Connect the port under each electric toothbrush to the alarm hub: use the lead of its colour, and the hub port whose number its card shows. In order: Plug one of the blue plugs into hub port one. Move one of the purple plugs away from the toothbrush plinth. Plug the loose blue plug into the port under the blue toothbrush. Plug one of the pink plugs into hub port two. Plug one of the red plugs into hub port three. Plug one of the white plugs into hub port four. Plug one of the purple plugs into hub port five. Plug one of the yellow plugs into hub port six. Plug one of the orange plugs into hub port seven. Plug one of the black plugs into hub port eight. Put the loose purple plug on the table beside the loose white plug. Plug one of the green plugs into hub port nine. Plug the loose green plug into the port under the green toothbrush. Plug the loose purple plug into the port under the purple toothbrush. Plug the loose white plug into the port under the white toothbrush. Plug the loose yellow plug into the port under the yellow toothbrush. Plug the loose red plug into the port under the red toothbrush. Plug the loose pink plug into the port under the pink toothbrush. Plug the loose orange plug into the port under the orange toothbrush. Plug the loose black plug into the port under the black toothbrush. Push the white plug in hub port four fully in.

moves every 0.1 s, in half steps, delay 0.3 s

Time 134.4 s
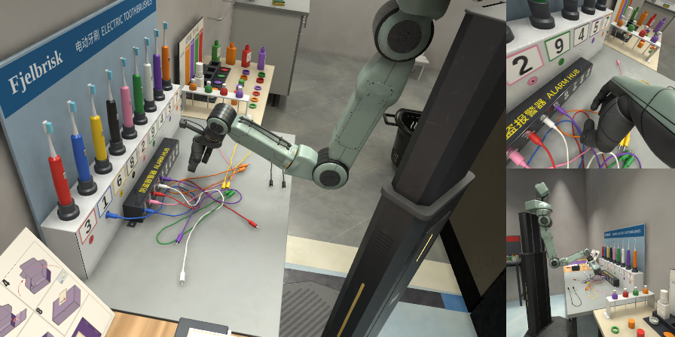C537 R470692494472593475488522597012t522535629i523578630m508552589r487548579e574656460

R539502515509444504500
R538502513507446504500
R536502514507448504500
R536510514507448504500
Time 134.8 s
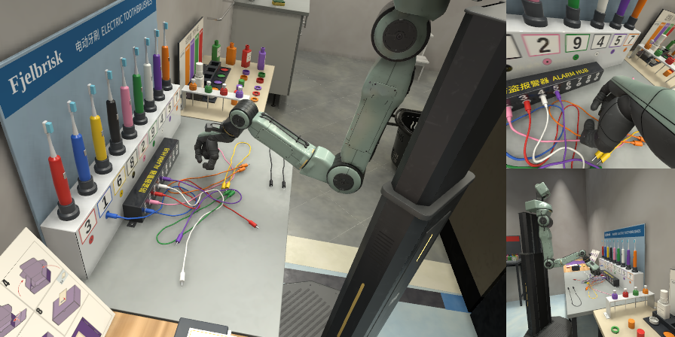C537 R479692497483595473447515584012t522535629i523578630m508552589r487548579e585657458

R536520514508450506500
R536526512506450507500
R534536512506450507500
R532544513506454507500
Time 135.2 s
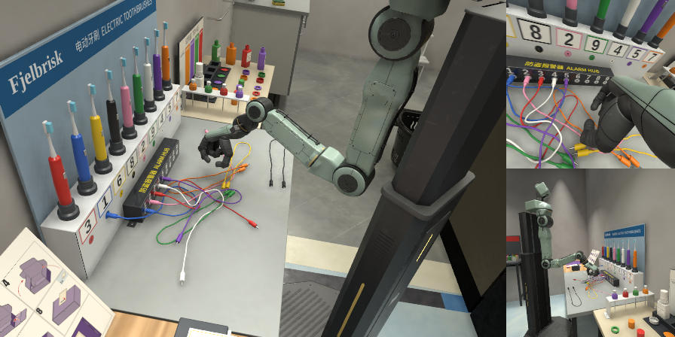C537 R489694501491596473415507552012t522535629i523578630m508552589r487548579e589657455

R525536508503466503500
R515524504500478502500
R507512502500490502500
hold
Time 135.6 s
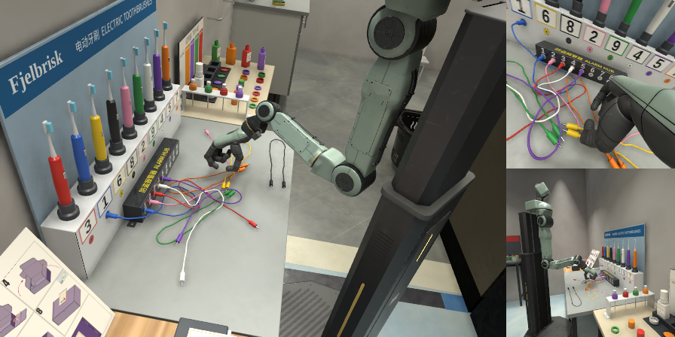C537 R496702503495597474402500519012t522535629i523578630m508552589r487548579e588657456

hold
hold
hold
R498498499500498500500t500496500i499504500
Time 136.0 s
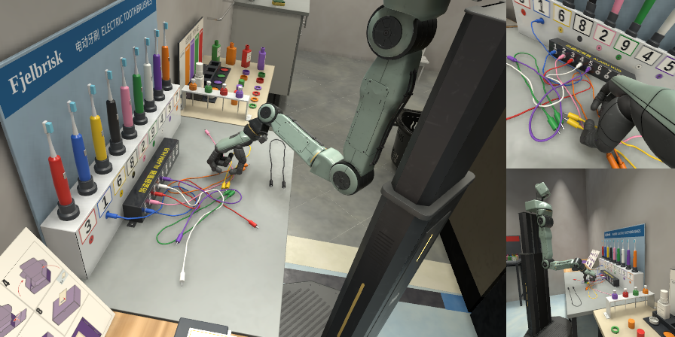C537 R497704504496597474401499512012t522535629i523578630m508552589r487548579e588657456

R495498497500496502500t500492500i499508500
R492496494499494506500t500489502i499510500
R491494490498492509500t499489505i498510505
R489492488498488509500t496489511i498507509
R485490487498486511500t496490514i498510515
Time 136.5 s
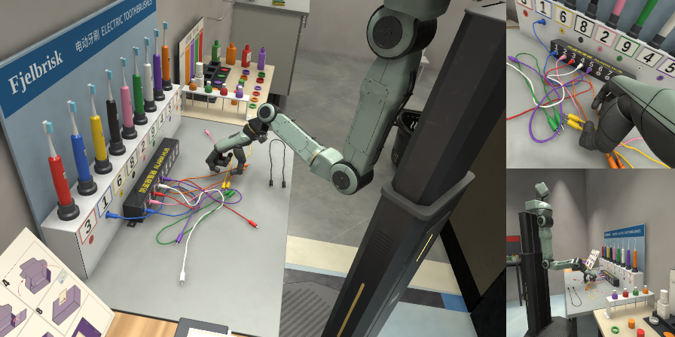C537 R497704503495597474401498510020t522529629i523584630m508553590r487548579e587657456

R484490485497488511500t499493512i499505511
R484492485497488511500i499505507
R484490485497486513500
R485490487497486513500
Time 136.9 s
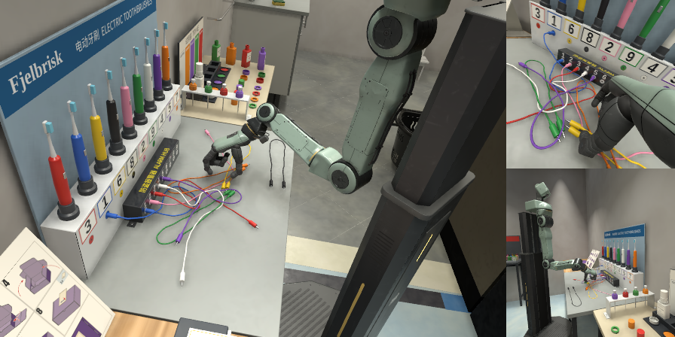C537 R494702501491596472400490501042t518515643i520598644m508553590r487548579e587657457

R487492489497488511500t500499500
R489494490496490509500t500498500
R492496492497492505500
R495496495499496502500
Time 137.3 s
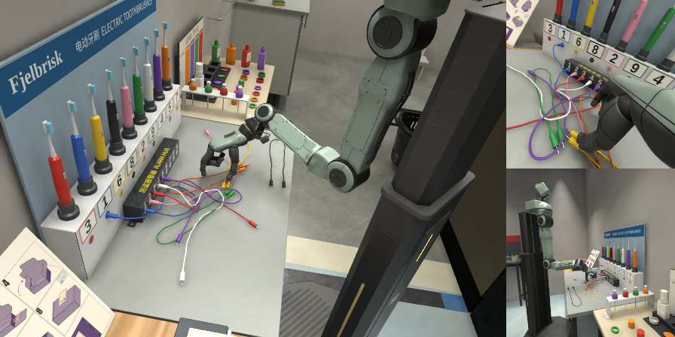C537 R490700497485594469402481491044t519513647i519601648m508553590r487548579e585657459

R498498499499498502500
hold
hold
R500508500
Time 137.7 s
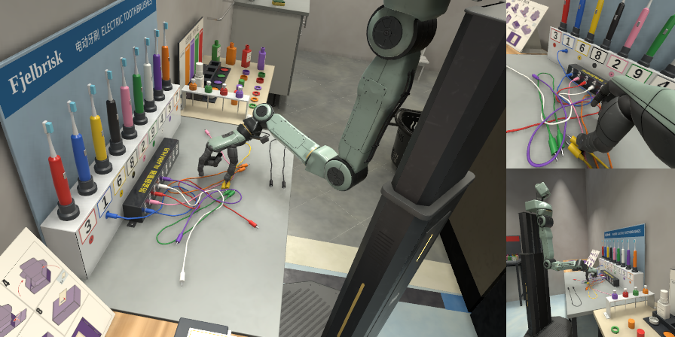C537 R488699496483593467404477487046t519511647i519601648m508553590r487548579e584657460

R500518500
R500526500
R500528500
R502522500
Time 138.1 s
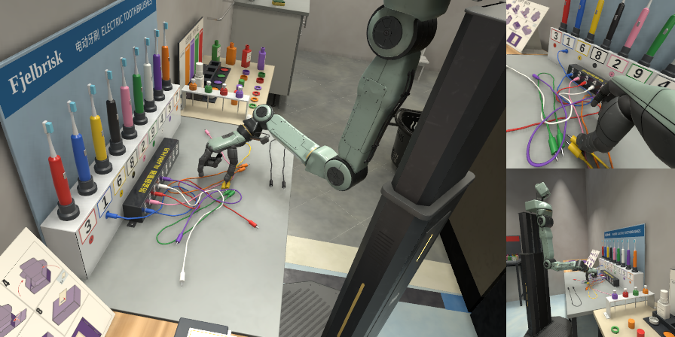C537 R488701496483593466404477486046t519511647i519601648m508553590r487548579e584657460

R506520501t497499500
R517516504t497498501
R529514508t496497501
R533510510t496497501
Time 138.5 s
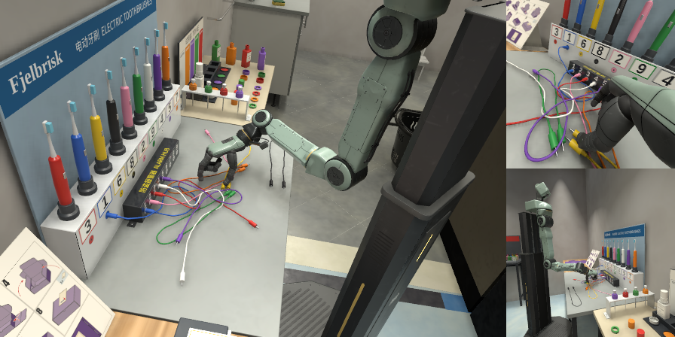C537 R488705496483593466404477486044t520513647i519601648m508553590r487548579e584657460

R538506511t496494500
R533494509t496492500
R522484507500502498500t496490500
R508476506501506494500t501495500
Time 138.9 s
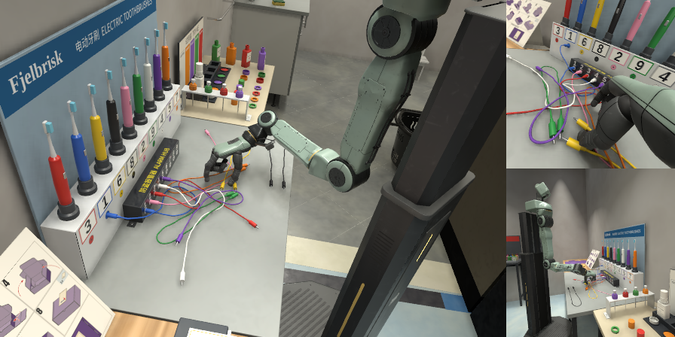C537 R494706498483593467404477487040t520518648i519601648m508553590r487548579e585657459

R498478509503514487500t503501499i500498497
R493490514505522478500t504507493i501495491
R494500518504526474500t503511486i502492486
R496504515503524479500t503511483i503492486
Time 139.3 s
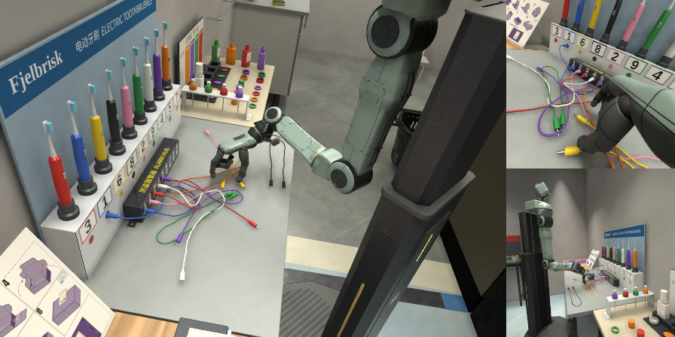C537 R498702500485593468402481490049t517509648i519600648m508553590r487548579e587657457

R497504511503518485500t502510488i502492491
R499502506t501509495i501491497
R500500502500502498500t500510499i500495500
Ri501495500
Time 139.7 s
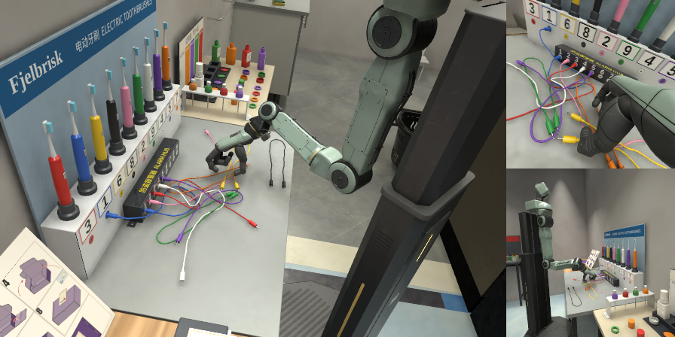C537 R497703503496596472400498508030t522522632i522589632m508553590r487548579e587657457

Ri501495500
Rt500499500
Rt500500499
Rt500502500
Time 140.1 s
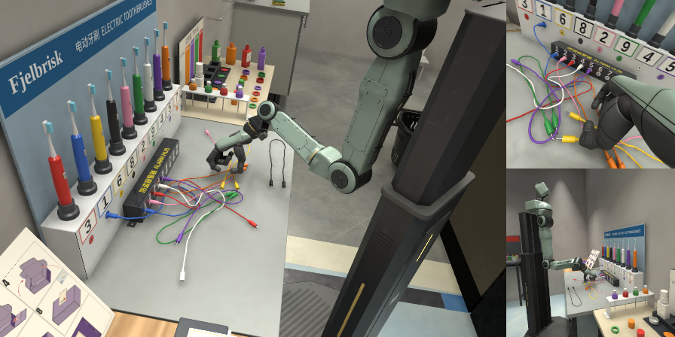C537 R498703504497596472401500510014t522533629i523581630m508553590r487548579e586657457

Rt500502499i500496499m500500499
Rt501500500i499500500m500500501
Rt500501500i500501500m500500501
hold
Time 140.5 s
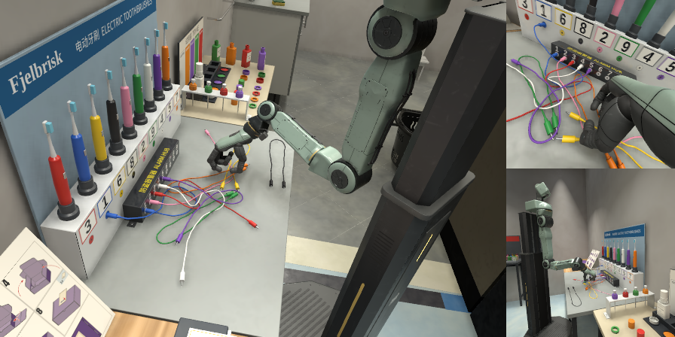C537 R498703504497596472401500510013t522534629i524578631m508553590r487548579e586657457

R498508492500510500500
R496516484500522500500m500500499
R496526474498534500500
R496532468498540500500
R497534472499534502500
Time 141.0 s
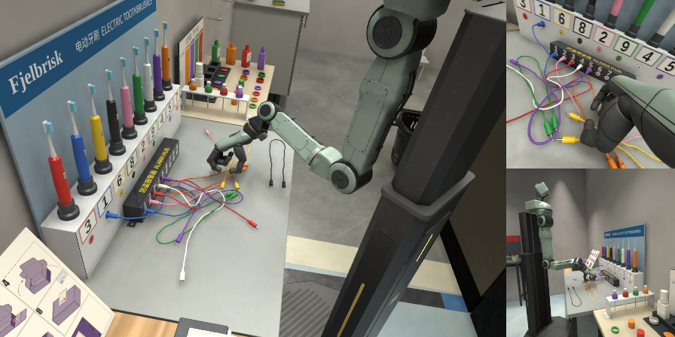C537 R497703503496596472401500513012t522535629i524578630m508553590r487548579e587657456

R498532482500524502500
R498528492t500499500
R500518498500504500500t500501500i500498500
R502512500t499504500i500495500
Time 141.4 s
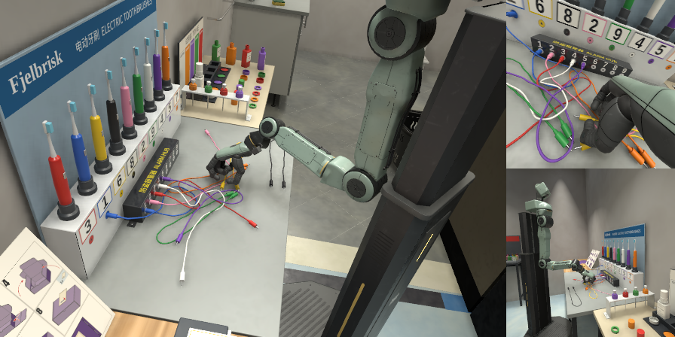C537 R496710497489595472408500538011t522535629i524578630m508553589r487548579e596656449

hold
Ri499502501
Rt500502500
hold
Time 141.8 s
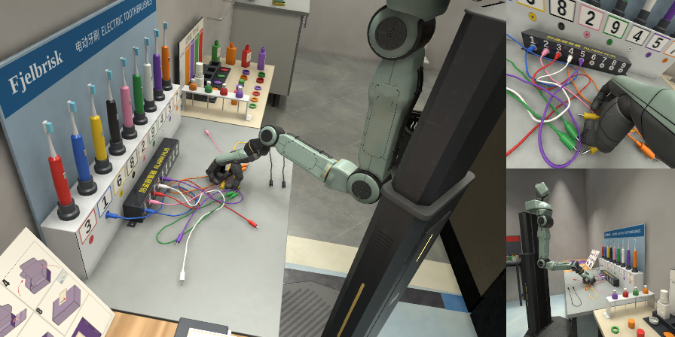C537 R495713497487595473410500544009t522536629i524577630m508552589r487548579e598656448

Rt500501500
Rt500502500
Rt500503500
hold
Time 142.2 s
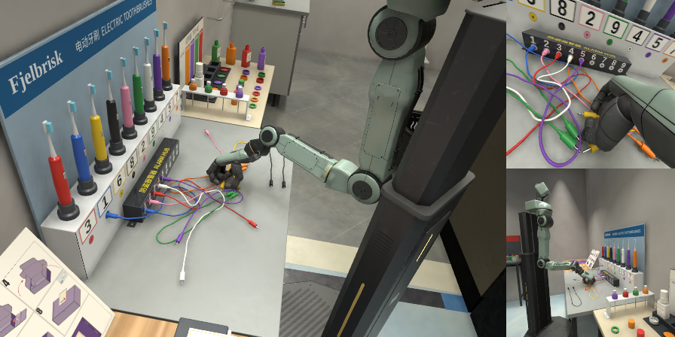C537 R496713496486595473410499544006t522540628i524577629m508552589r487548579e598656447

Rt500498500i500501501
Rt500500499i500498500m500500499
Rt501504498i501495499m500500496r500501497
Rt501508496i501492497r500500496
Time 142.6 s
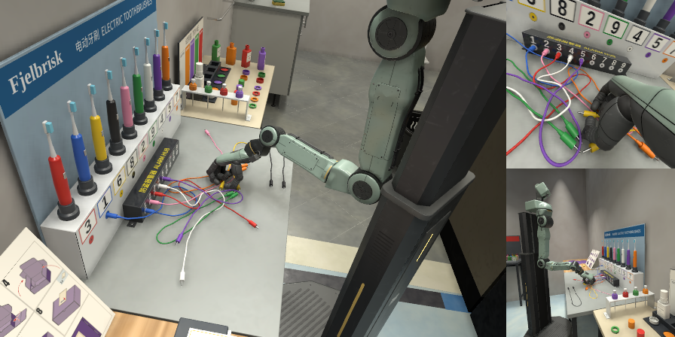C537 R496713496486595473410499544003t522542628i524577629m508552589r487548579e598656447

Rt501508497i501492498m500500496
Rm500500496r500500497
Ri501494499m500500496r500500497
Rt500506497i501493498m500500496r500500497
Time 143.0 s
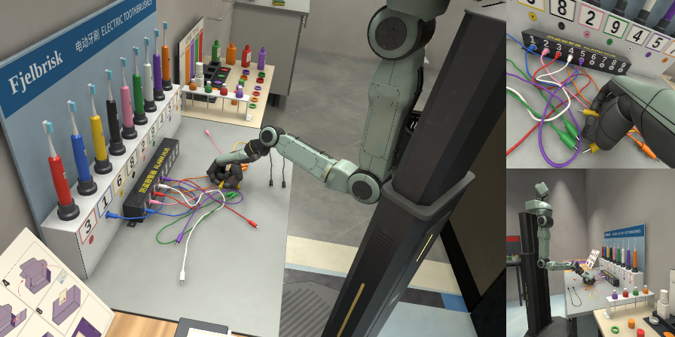C537 R496714496487595473410500544000t523545626i524573628m508552585r487548576e598656447

Rt500507497m500500496r500501497
Ri501492498m500500496r500501497
Rr500501497
Rt501507497m500501498r500501497
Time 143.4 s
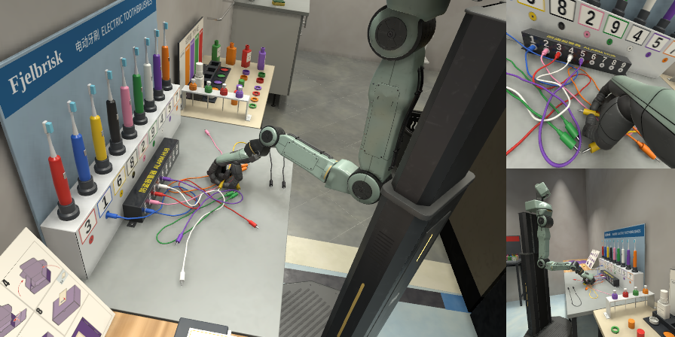C537 R496714496486595473410500544000t523546627i524572629m508553581r487548573e598656447

R502498500498498499500
R500490502497496497500
R493478506497502497500t501508497i502492497r500502499
R487466507497512495500
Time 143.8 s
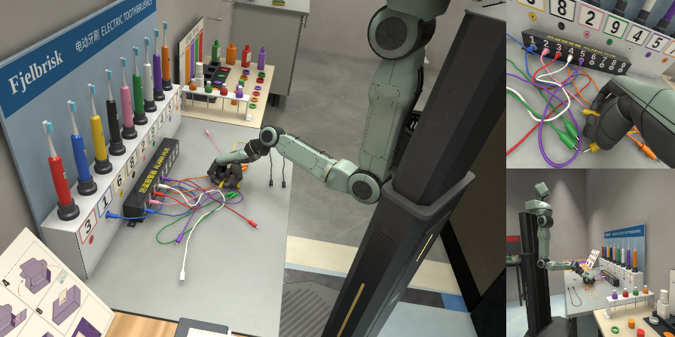C537 R496713496487595473410500544000t523546627i524572629m508553577r487550568e598656447

R479460505496526493500
R468456506494538493500
R464458505494544493500t501509496i501491496
R462466505494546493500
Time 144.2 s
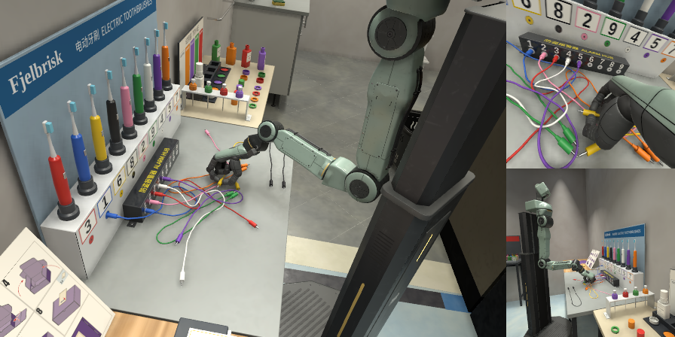C537 R494709497488595471412503547000t523546628i525572630m508554576r486552567e596656449

R464470503494548493500
R462476503492550494500
R460486504492552494500
R458496504492554494500
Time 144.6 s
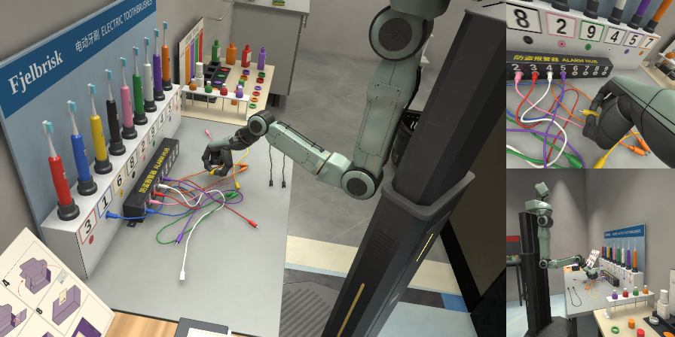C537 R487700498484595472431510572000t522546628i525571630m508554576r486552567e593657453

R458510504490554494500
R462522503491552496500
R462528503491550496500
R464528503491548498500
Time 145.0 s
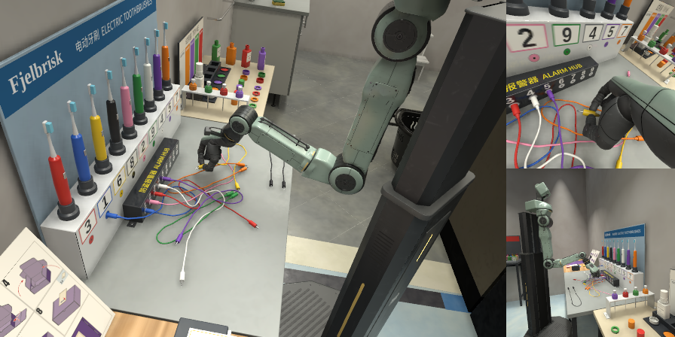C537 R478697499478594474466517592000t522546628i525571630m508554576r486552567e584657458

R468524504492544500500
R474520502494536499500
R482514500496524499500
R490508500498514499500
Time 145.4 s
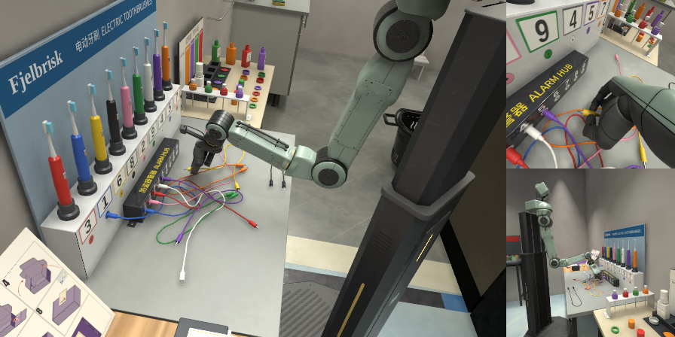C537 R469703500471593477504525597000t522546628i525571630m508554576r486552567e571656461

R496502501
hold
hold
R500500500
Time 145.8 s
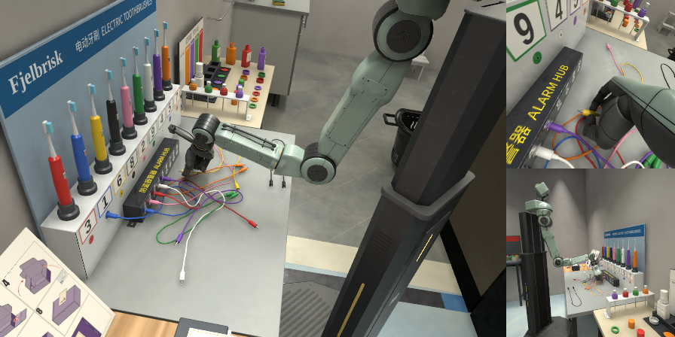C537 R464706501467592480523528593000t522546628i525571630m508554576r486552567e563654462

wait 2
R489504497500508502500
R476508495501516504500
R472510494501518506500
R472508496501516506500
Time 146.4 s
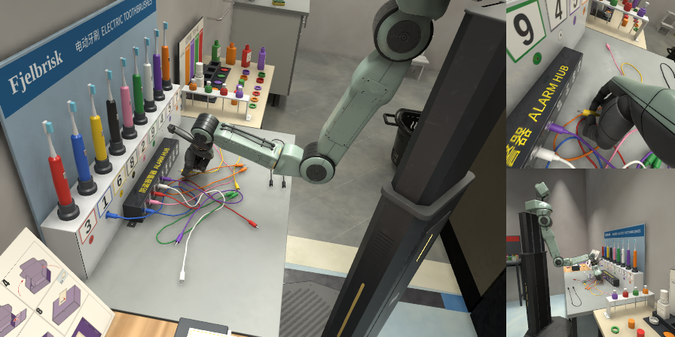C537 R464706501467592480523528593000t522546628i525571630m508554576r486552567e563654462

R477506499501510504500
R482502502
R484498502
R486498501
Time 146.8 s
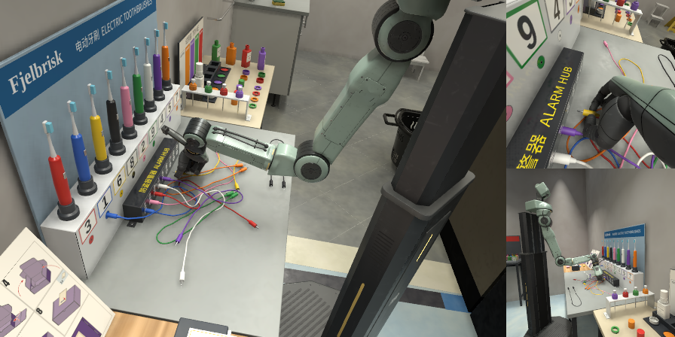C537 R458708500461591485534529590000t522546628i525571630m508554576r486552567e558653462

R486500501
R486500501
R490500502
hold
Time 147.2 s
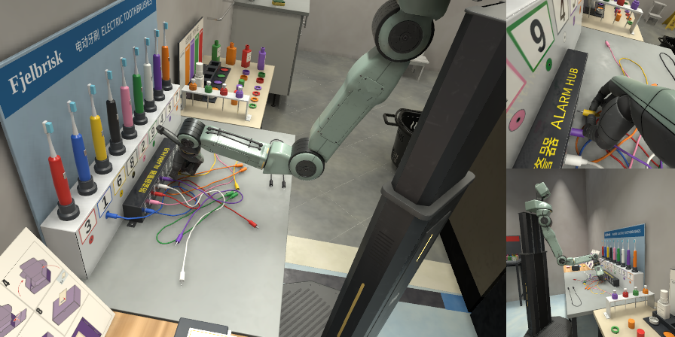C537 R454708500461591486535529589000t522546628i525571630m508554576r486552567e554652463

hold
hold
R490498500500506500500t503516491i502485492m500500501r500499501
R486498501500512500500t505524485i504478487
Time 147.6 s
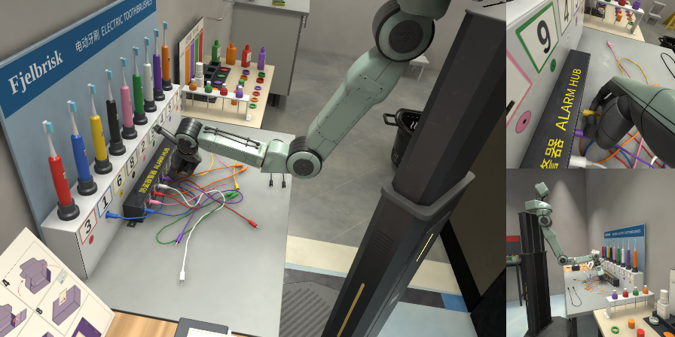C537 R453708501461591486535529589000t522546628i525572630m508554576r486552567e553651463

R484500502500514498500t505525483i505477485
R482500502501512498500t506525483i505477486m500500499
R480498503502508500500t507525483
R478496503t508525484r500501499
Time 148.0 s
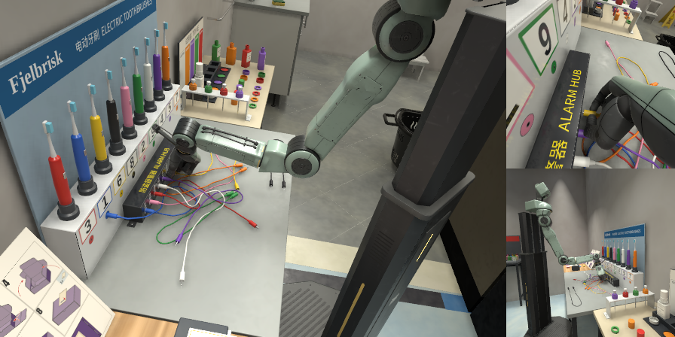C537 R452708501460591488539529587000t521546628i524571629m508554577r487551568e551650463

hold
hold
hold
R490498500t505513493i502487495
